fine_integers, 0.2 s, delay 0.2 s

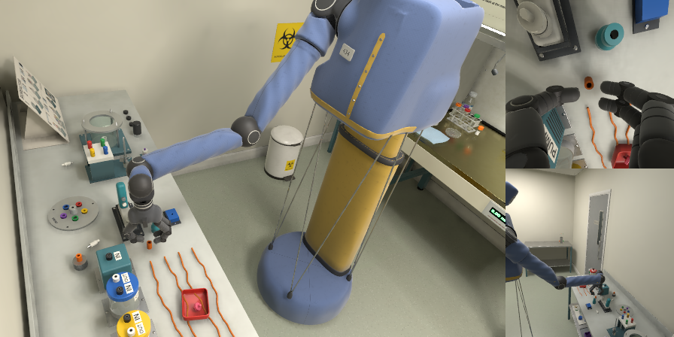R 900 -89 50, -6 2 -100, -92 39 6, 30, tips 0 -27 159, 15 25 160, -15 26 160. Base. Camera 1231 767 1137, -52 -58 -62, -81 57 14
89961,-8930,4986,17198,-25842,-766,3010,0,-2703,15857,1517,2545,15968,-1517,2570,15992,0,0,0

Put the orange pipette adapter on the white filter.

90037,-8906,4661,17171,-25876,-788,3012,0,-2648,15858,1517,2500,15952,-1517,2528,15978,-5,-6,-5
